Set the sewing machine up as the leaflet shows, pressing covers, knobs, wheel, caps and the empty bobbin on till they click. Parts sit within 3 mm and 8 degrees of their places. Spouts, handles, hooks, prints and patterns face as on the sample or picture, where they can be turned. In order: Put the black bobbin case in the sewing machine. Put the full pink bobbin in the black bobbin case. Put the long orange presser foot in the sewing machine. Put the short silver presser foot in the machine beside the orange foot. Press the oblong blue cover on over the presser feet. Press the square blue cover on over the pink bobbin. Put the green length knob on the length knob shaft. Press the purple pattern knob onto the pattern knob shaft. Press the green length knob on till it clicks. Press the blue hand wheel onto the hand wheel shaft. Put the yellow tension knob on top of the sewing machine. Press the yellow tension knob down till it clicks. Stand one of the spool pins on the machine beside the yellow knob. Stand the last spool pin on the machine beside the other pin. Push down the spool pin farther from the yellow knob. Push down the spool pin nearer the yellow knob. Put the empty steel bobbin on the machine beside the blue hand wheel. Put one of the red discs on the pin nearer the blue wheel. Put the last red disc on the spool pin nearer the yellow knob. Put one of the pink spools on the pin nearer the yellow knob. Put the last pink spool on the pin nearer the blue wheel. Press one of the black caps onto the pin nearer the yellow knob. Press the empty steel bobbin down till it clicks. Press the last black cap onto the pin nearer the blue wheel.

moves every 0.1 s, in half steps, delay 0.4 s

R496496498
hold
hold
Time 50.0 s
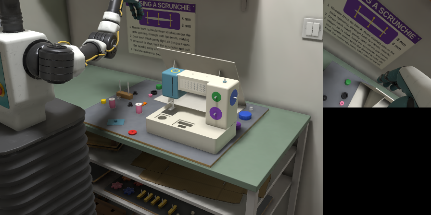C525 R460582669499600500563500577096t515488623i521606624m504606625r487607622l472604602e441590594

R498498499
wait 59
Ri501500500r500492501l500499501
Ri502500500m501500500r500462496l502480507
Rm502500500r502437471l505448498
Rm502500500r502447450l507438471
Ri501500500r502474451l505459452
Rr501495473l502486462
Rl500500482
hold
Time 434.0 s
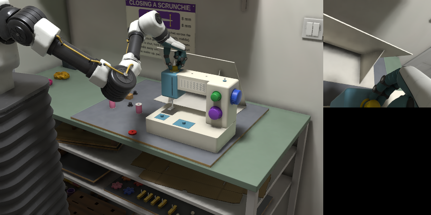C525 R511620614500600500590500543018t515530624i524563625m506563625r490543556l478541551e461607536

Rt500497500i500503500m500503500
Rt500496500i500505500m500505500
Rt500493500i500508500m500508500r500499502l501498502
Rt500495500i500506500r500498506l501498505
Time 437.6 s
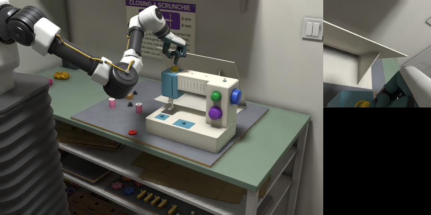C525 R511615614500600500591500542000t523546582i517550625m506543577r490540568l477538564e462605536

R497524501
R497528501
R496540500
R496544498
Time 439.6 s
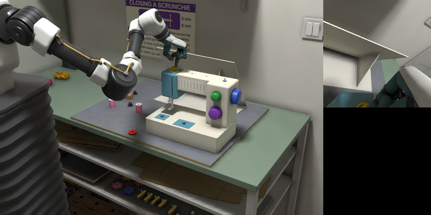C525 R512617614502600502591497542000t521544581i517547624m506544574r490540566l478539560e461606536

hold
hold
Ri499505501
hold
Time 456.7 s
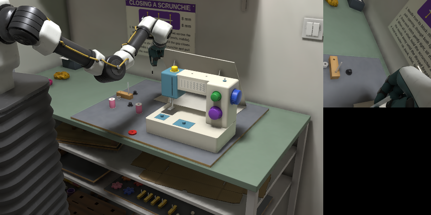C525 R492632657496600505477494597000t517536606i519553608m507544568r490541561l479540555e452606574

R570442416504502497500
R568446411
R563454404500502500500
R558464399499502502500
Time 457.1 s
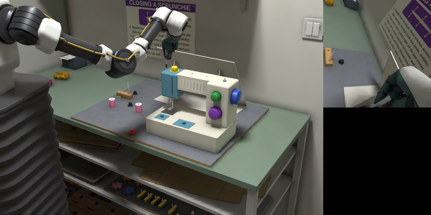C525 R506621646497600507478493597000t517536606i519553608m507544568r490541561l479540555e460599567

R552480394498502504500
R545490395497502505500
R530502412496502505500
R517508435496502505500
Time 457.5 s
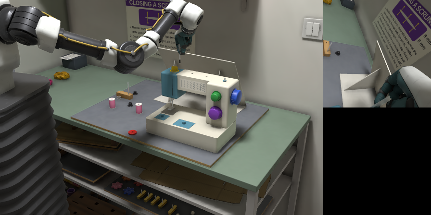C525 R519612629499600508479492597000t517536606i519553608m507544568r490541561l479540555e468591556

R505506465
hold
hold
hold
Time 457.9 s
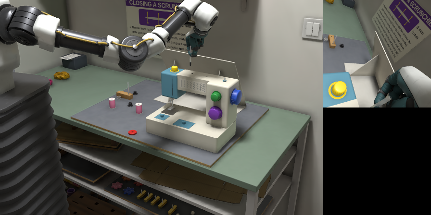C525 R529610610496600507481492598000t517536606i519553608m507544568r490541561l479540555e472584544

hold
hold
hold
hold
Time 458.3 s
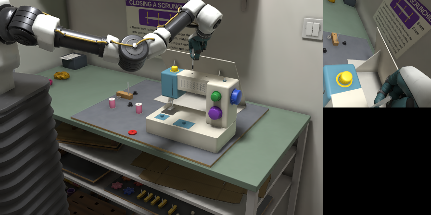C525 R530611606495600506481493598000t517536606i519553608m507544568r490541561l479540555e473583541

hold
hold
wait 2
R494510499
R494520499501498498500
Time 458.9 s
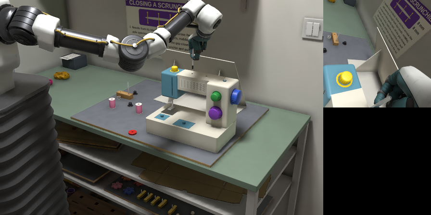C525 R530611606495600506481493598000t517536606i519553608m507544568r490541561l479540555e473583541

R495520497
hold
hold
hold
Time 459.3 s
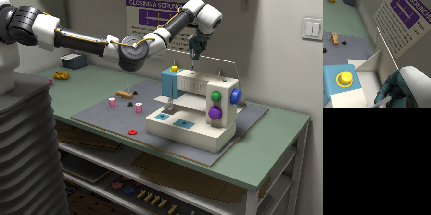C525 R530612606495600506481493598000t517536606i519553608m507544568r490541561l479540555e473583541

hold
hold
R494496499
hold
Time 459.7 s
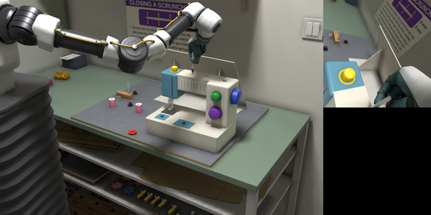C525 R530615606495600506480493598000t517536606i519553608m507544568r490541561l479540555e473584540

hold
hold
hold
hold
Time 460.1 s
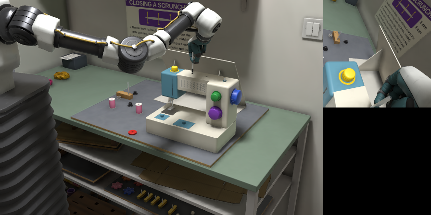C525 R530615606495600506480493598000t517536606i519553608m507544568r490541561l479540555e473584540

hold
hold
hold
hold
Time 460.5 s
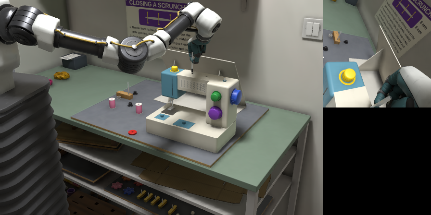C525 R529615606495600506480493598000t517536606i519553608m507544568r490541561l479540555e473584539

hold
R495498497502500501500
R496502498501502503500
R496504498
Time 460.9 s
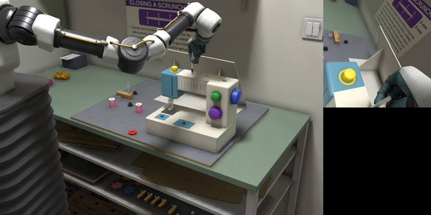C525 R529615606495600506480493598000t517536606i519553608m507544568r490541561l479540555e473584539

R496506498
hold
R496500498
hold
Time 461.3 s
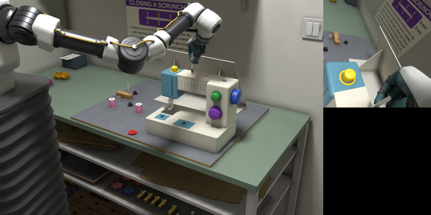C525 R529615606494600507481493598000t517536606i519553608m507544568r490541561l479540555e473584539

hold
hold
hold
hold
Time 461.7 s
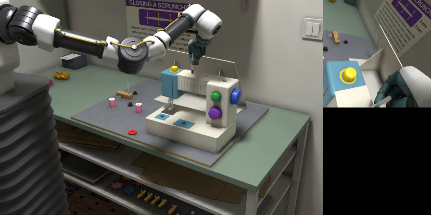C525 R529616606494600506481493598000t517536606i519553608m507544568r490541561l479540555e472584539

hold
hold
hold
hold
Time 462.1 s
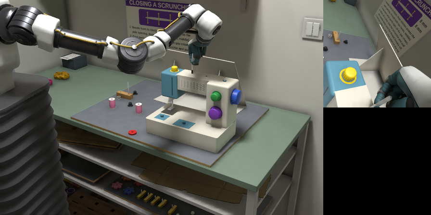C525 R529616606494600506481493598000t517536606i519553608m507544568r490541561l479540555e472584539

hold
hold
hold
hold
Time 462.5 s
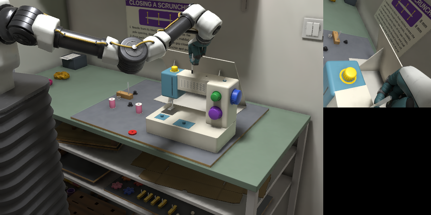C525 R529616606494600506481493598000t517536606i519553608m507544568r490541561l479540555e472584539

hold
hold
hold
hold
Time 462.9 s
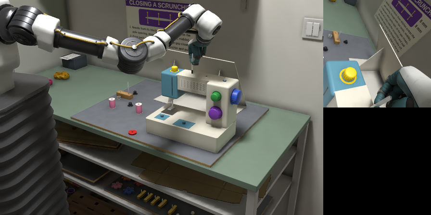C525 R529616606494600506481493598000t517536606i519553608m507544568r490541561l479540555e472584539

hold
hold
hold
hold
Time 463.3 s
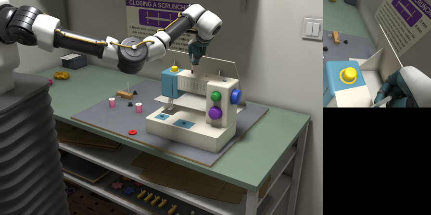C525 R529616606494600506481493598000t517536606i519553608m507544568r490541561l479540555e472584539

hold
hold
hold
hold
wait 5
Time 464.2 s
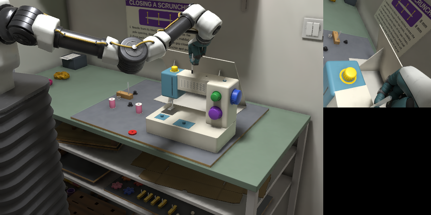C525 R529616606494600506481493598000t517536606i519553608m507544568r490541561l479540555e472584539

hold
hold
hold
hold
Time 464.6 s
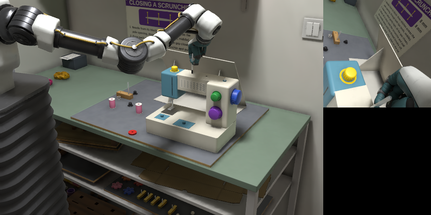C525 R529616606494600506481493598000t517536606i519553608m507544568r490541561l479540555e472584539

hold
hold
hold
hold
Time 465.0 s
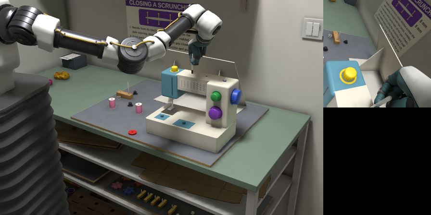C525 R529616606494600506481493598000t517536606i519553608m507544568r490541561l479540555e472584539

hold
hold
Rt500501500
Ri500499500
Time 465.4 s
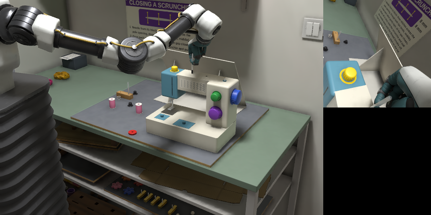C525 R529616606494600506481493598000t517536606i519553608m507544568r490541561l479540555e472584539

Rt500499500i500501500
Rt500496500i500504500
Rt500494501i499507500
Rt500493502i499510500m500500502r500500502l500500502
Rt500499500i499507500m500499503r500499503l500499503
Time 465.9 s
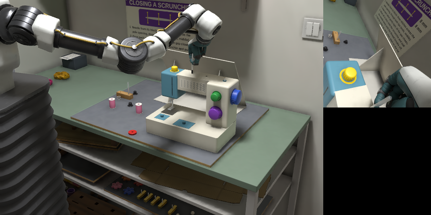C525 R529616606494600506481493598000t517536606i519553608m507544568r490541561l479540555e472584539

Ri499503500m500500505
R494490499r500500502l501499503
R495474497t500501500m500500502r500500502l500500501
R496456498m500500502r500500502l500500501
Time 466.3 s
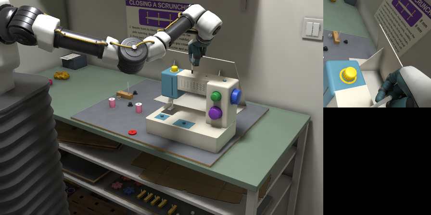C525 R529616606494600506481493598007t517530607i518560608m506544568r490541561l478540555e472584539

R496442498
R493438506t500499500i500501500
R484438519497502496500
R473448538495502496500
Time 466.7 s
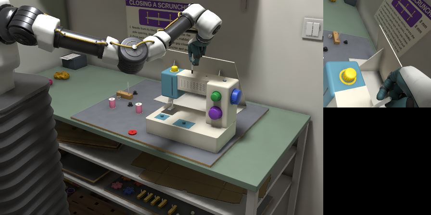C525 R529615606494600506481493598007t517531606i518563608m507543573r490541565l479539559e472584539

R458478566494504495500
R447510590492504498500
R441540598494504499500
R438554595496502500500
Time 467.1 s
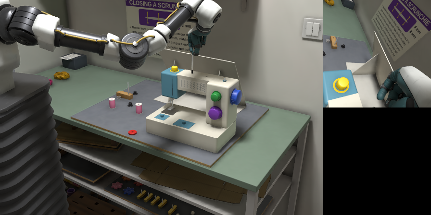C525 R528603608495600506482493598008t517531606i518564608m507543574r490540566l478539559e473581543

R438566586497502501500
R435568582496500503500
R433570577
R430570575
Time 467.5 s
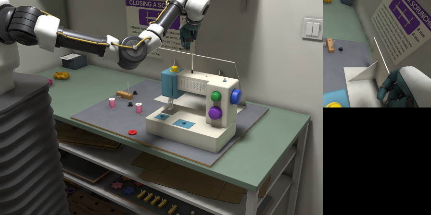C525 R519606624496600501484498599008t517530606i518564608m507543574r490540566l478539559e469589556

R429570573500500500500
R425568571
R421568569
R418566567502500501500
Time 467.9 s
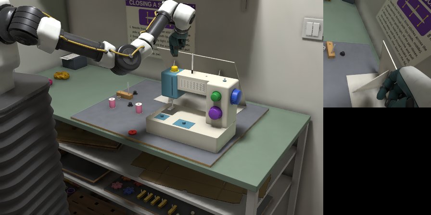C525 R509618638495600499484500599008t517530606i518564608m507543574r490540566l478539559e463597565

R416562567
R411560567503500499500
R410556566504502497500
R408552565505504498500
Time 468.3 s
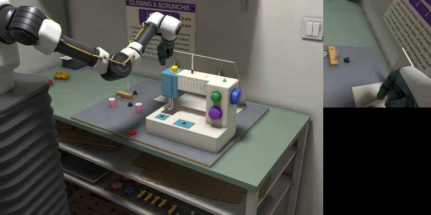C525 R496632652495600499484500599008t517530606i518564608m507543574r490540566l478539559e453606573

R408548565506504496500
R406548564506506496500
R407548562507508494500
R413548554507510494500
